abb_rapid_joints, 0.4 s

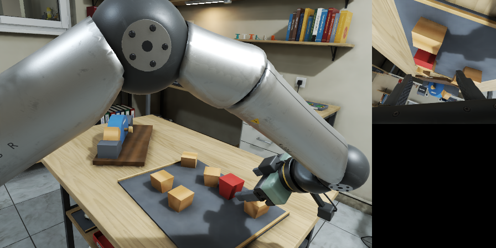R joints 28 49 0 75 53 79 26, 643 -123 98, 21 77 -60, -92 -5 -39, 75. Torso joints 429. Base. Camera 163 -362 406, 68 66 -32, 71 -70 6
MoveAbsJ [27.8,48.6,-0.3,75.4,52.7,79.2,26.3], vmax, fine, tool0;
g_MoveTo 75.3;
Set_torso [428.6];
Set_base [0.0,0.0,0.0];

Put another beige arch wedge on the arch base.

MoveAbsJ [31.4,60.6,-1.2,58.6,54.5,90.5,43.7], vmax, fine, tool0;
